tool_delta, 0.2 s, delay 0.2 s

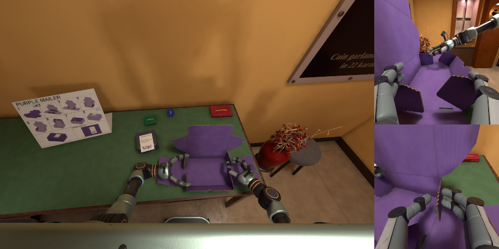R 240 744 305, -43 36 83, 90 9 43, 19, tips 0 -19 145, 12 18 146, -12 17 146. L 2 726 259, 100 3 5, 5 5 -100, 126, tips 0 72 145, 12 -71 145, -12 -73 145. Base. Head 0 53. Camera 817, 0 80 60, 100 0 0

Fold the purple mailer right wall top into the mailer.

R529526443509484518495t500503500i500498500m500498500 L493501495500499502500t500507499i500494499m500496500 B500500500
